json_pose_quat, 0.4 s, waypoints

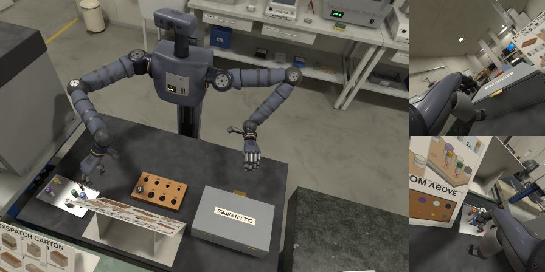R 633 -223 908, 0 0 -100, 89 -45 0, 44, tips 15 17 124, 24 76 126, 6 77 125, -10 40 66, -21 40 59. L 397 439 958, 70 15 -70, -68 -15 -72, 50, tips 15 -15 124, 21 -79 126, 4 -79 125, -12 -80 122, -27 -82 110. Base. Camera 1116 363 2005, -62 -12 -77, -27 96 6
{"right": {"position": [0.633, -0.223, 0.908], "rotation": [0.001, -0.851, -0.525, -0.001], "gripper": 0.044, "thumb": [0.015, 0.017, 0.124], "index": [0.024, 0.076, 0.126], "middle": [0.006, 0.077, 0.125], "ring": [-0.010, 0.040, 0.066], "little": [-0.021, 0.040, 0.059]}, "left": {"position": [0.397, 0.439, 0.958], "rotation": [0.303, -0.716, 0.579, -0.247], "gripper": 0.050, "thumb": [0.015, -0.015, 0.124], "index": [0.021, -0.079, 0.126], "middle": [0.004, -0.079, 0.125], "ring": [-0.012, -0.080, 0.122], "little": [-0.027, -0.082, 0.110]}, "base": [0.000, 0.000, 0.000]}

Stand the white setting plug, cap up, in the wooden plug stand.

{"right": {"position": [0.752, -0.316, 0.883], "rotation": [0.000, -0.892, -0.453, 0.000], "index": [0.024, 0.077, 0.125], "little": [-0.022, 0.040, 0.058]}, "left": {"position": [0.397, 0.440, 0.957], "gripper": 0.049}}
